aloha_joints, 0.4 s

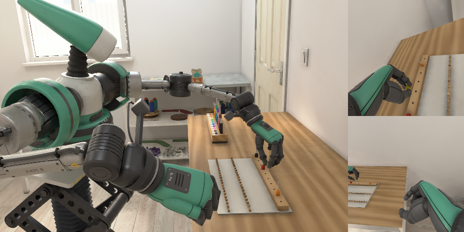R joints -32 87 51 98 118 -57 13, 513 -388 210, 1 60 -80, 100 -3 -1, 13, tips 15 27 124, 15 67 126, 6 44 74, -10 41 66, -21 39 60. L joints 94 35 -88 78 76 -48 14, 663 86 79, 4 -2 -100, -84 54 -5, 4, tips 15 -37 124, 24 -55 126, 6 -56 126, -10 -40 59, -21 -40 53. Torso joints 201. Base. Camera 603 -880 522, -24 93 -28, 97 24 -5
[1.635, 0.604, -1.535, 1.358, 1.326, -0.843, 0.240, 0.04, 0.015, -0.037, 0.124, 0.024, -0.055, 0.126, 0.006, -0.056, 0.126, -0.010, -0.040, 0.059, -0.021, -0.040, 0.053, -0.567, 1.516, 0.896, 1.706, 2.052, -0.992, 0.235, 0.14, 0.015, 0.027, 0.124, 0.015, 0.067, 0.126, 0.006, 0.044, 0.074, -0.010, 0.041, 0.066, -0.021, 0.039, 0.060, 0.201, 0.000, 0.000, 0.000]

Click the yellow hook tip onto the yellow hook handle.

[1.750, 0.719, -1.501, 1.471, 1.385, -0.966, 0.272, 0.00, 0.016, -0.052, 0.119, 0.022, -0.048, 0.123, 0.005, -0.048, 0.122, -0.010, -0.041, 0.057, -0.021, -0.041, 0.052, -0.567, 1.516, 0.896, 1.708, 2.050, -0.991, 0.237, 0.14, 0.015, 0.027, 0.124, 0.015, 0.066, 0.125, 0.006, 0.044, 0.074, -0.010, 0.041, 0.066, -0.021, 0.039, 0.060, 0.201, 0.000, 0.000, 0.000]
